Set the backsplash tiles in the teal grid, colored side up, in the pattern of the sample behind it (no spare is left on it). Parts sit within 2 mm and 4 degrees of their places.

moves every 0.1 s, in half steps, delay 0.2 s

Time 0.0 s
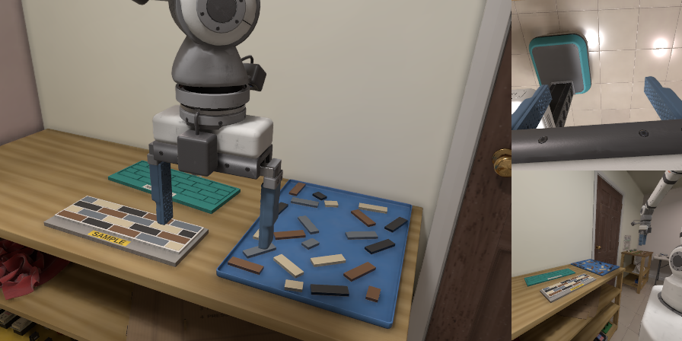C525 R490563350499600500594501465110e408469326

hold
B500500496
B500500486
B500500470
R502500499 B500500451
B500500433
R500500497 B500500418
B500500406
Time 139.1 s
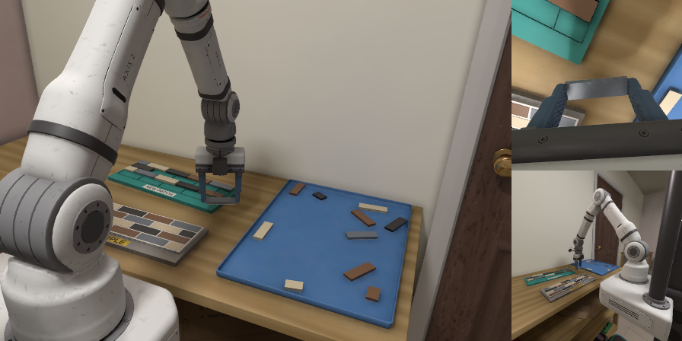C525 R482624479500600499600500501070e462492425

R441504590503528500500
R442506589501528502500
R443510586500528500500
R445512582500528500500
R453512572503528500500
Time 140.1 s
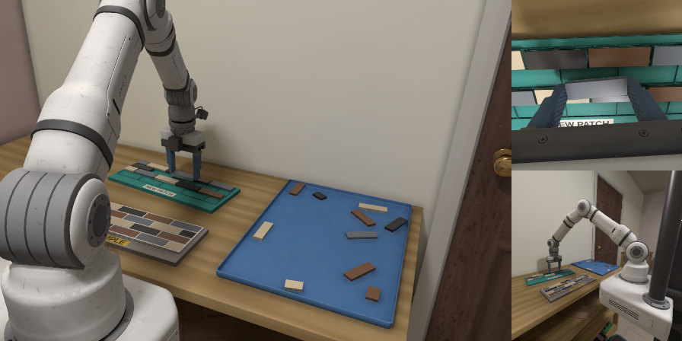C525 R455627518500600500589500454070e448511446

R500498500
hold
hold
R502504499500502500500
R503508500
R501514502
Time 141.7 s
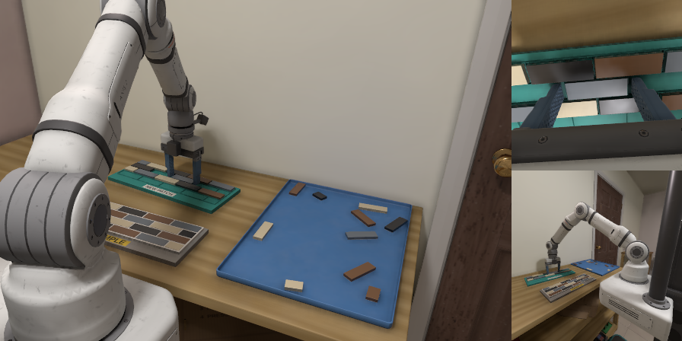C525 R454632520500600500587500450080e448515448

R499488498
R502478499
R510474498500502500500
R524476496500506500463
R544478494500508500500
R562480488500510500500
R582486484500512500500
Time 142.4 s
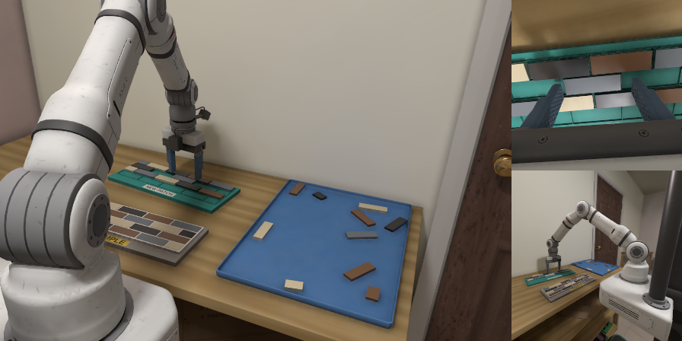C525 R456627520500600500586500449078e449512446

R595490483500512500500
R603492484500512500500
R608494483500512500500
R607498482500512500500
R607500482500510500500
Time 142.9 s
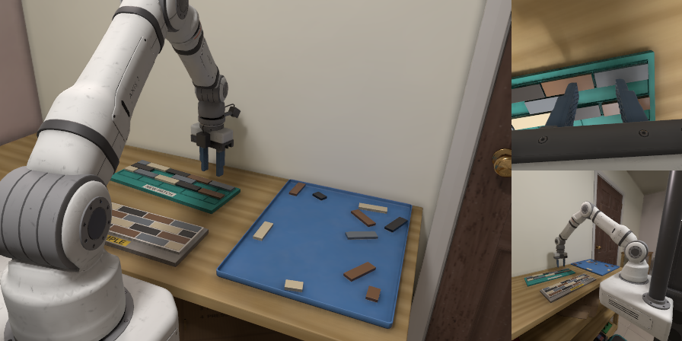C525 R477624517500600500581500441043e460511443

R607500482500510500500
R608500481500512500500
R608500481499512498500
R607502482499512498500
R607504482500512497500
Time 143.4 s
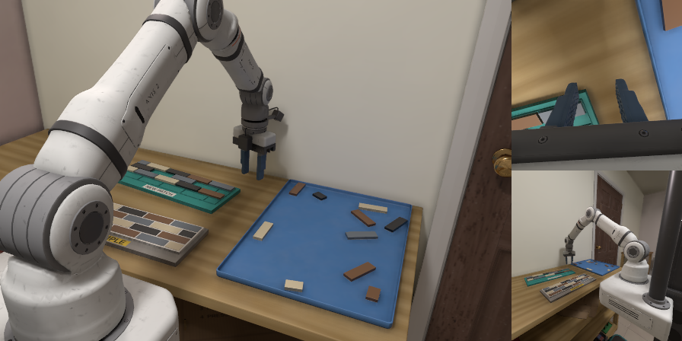C525 R505623512499600500574501433043e474514441

R607508482502512499500
R604508481500510500500
R598510483500510500500
R585512485500512500500
R570510488500512500500
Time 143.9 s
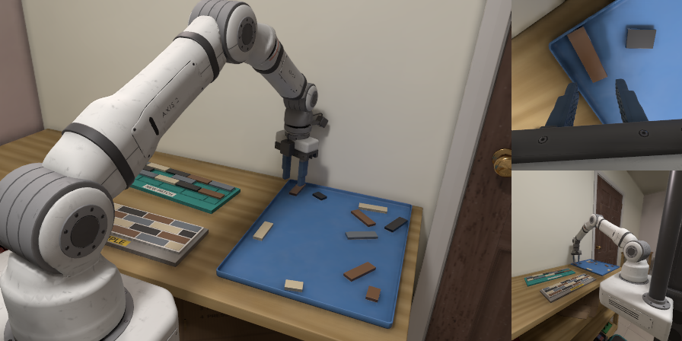C525 R532625508500600500567500426043e489523439

R549508493500510497500
R528506495500506497500
R512502496
R504500499500502500500
hold
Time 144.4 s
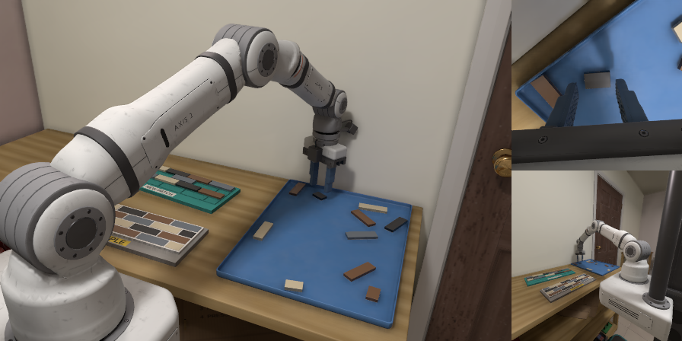C525 R548627506500600500560500420043e497531438

hold
hold
hold
R497506500
R496512501
R494520499
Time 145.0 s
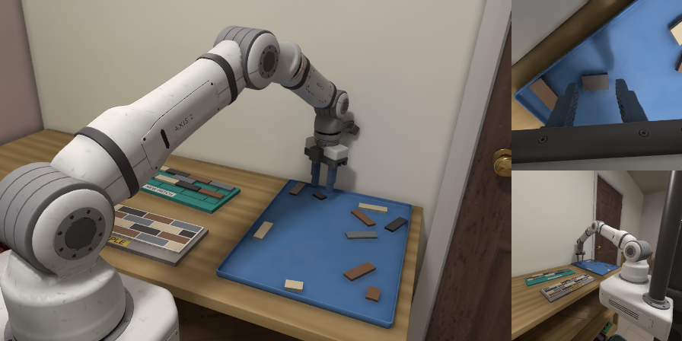C525 R549627506500600500559500420043e497532438

R497522500
R497520500
R500516500
hold
R500504500
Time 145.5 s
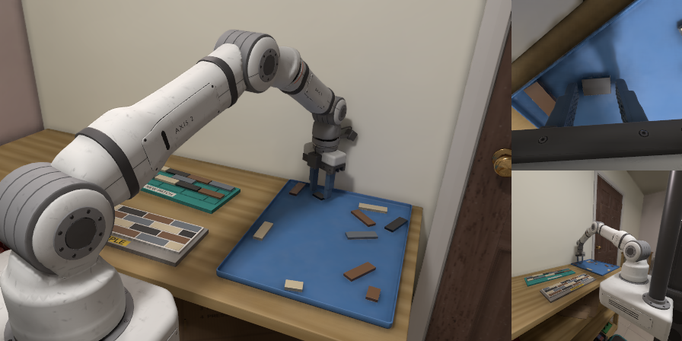C525 R548632506500600500559500420043e497534439

hold
R499500498500500500460
R500498500500500500460
R500498500500500500460
hold
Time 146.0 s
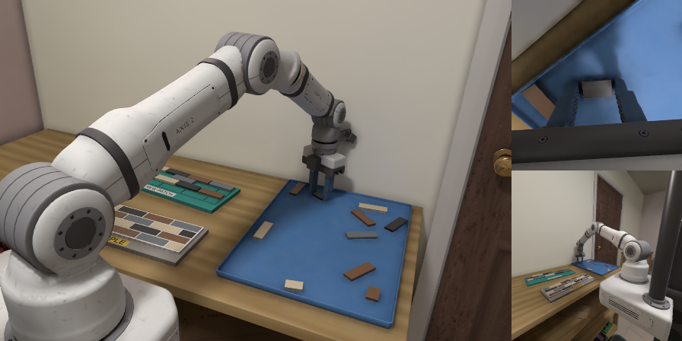C525 R548633506500600500559500420037e497535439

hold
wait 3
R502486499
R499474498
R489470498500496500500
R473478499500492500500
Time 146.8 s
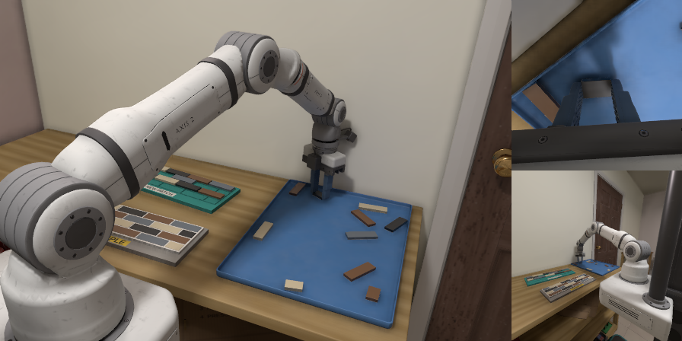C525 R548632506500600500559500420033e497534439

R453480499500488500500
R433480498500486500500
R411482498500484500500
R398488500500482500500
R388494500498482501500
